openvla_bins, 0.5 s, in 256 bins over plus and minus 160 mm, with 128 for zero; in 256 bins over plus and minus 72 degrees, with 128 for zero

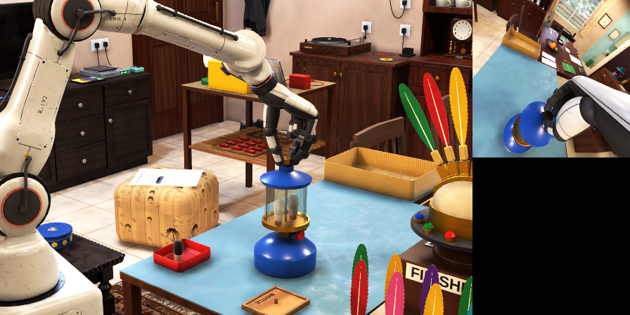R 122 -3 1673, -1 96 29, 89 -12 44, 17, tips 20 46 176, 34 85 178, 8 83 178, -14 60 80, -31 59 73. Camera 1549, 0 -96 -29

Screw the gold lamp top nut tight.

128 128 128 128 188 145 4 128 128 128 128 128 128 128 128 128 128 128 128 128 128 128
